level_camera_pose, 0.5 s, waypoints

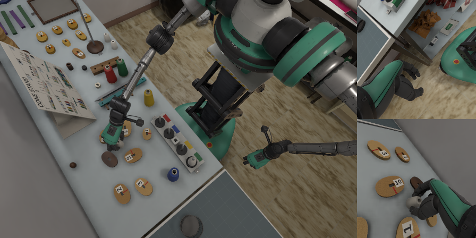R -211 908 273, 2 100 0, -47 1 -88, 26, tips 15 25 124, 24 65 126, 6 67 125, -10 41 64, -21 39 58. L 452 982 233, 30 94 14, 86 -33 37, 30, tips 15 -24 124, 24 -69 125, 7 -69 126, -10 -40 66, -22 -39 59. Base. Camera 1698, 7 91 41, 100 -7 0
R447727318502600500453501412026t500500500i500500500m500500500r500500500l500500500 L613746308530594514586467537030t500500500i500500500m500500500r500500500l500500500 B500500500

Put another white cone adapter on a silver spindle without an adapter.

R457715317502600500455501411010t501514497i499492498m500494498r500500495l501501496 L613745308530594514586467537031
